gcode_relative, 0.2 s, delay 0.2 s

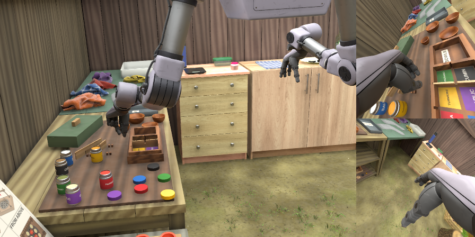R 430 -330 245, 0 0 -100, 100 0 0, 96, tips 15 -12 123, 26 105 124, 5 106 125, -16 106 122, -40 102 103. L 424 421 97, 6 1 -100, -96 -28 -6, 15, tips 15 -32 125, 22 -62 126, 5 -61 125, -11 -40 66, -27 -37 59. Base. Camera -983 544 600, 92 -23 -31, -26 -96 -5

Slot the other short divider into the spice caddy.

T2 G91 G1 X4.9 Y18.6 Z0.0 A-0.2 B1.0 C8.0 S14.7
